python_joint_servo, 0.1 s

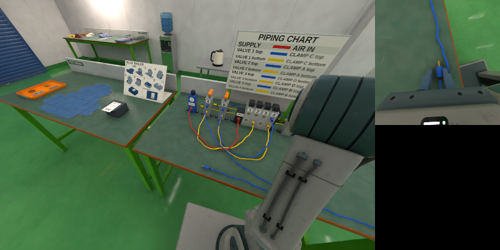R joints -14 16 -47 140 -31 24 99, 317 -243 15, -9 -41 -91, -98 20 0, 26. Torso joints 441. Base. Camera 3 173 607, 70 20 -68, 27 -96 0
arm.servo_j([-0.249, 0.283, -0.820, 2.437, -0.535, 0.416, 1.722])
arm.gripper.move(0.026)
torso.move(0.441)
base.move(0.000, 0.000, 0.000)

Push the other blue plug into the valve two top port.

arm.servo_j([-0.249, 0.285, -0.820, 2.438, -0.534, 0.413, 1.723])
arm.gripper.move(0.000)
